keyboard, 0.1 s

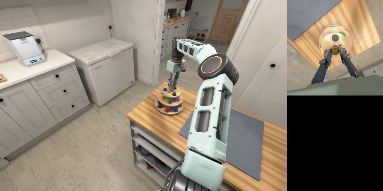R 196 510 698, 1 100 0, -84 0 -54, 29. Base. Camera 1582, 0 65 76, 100 0 0

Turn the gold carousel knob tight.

> z11
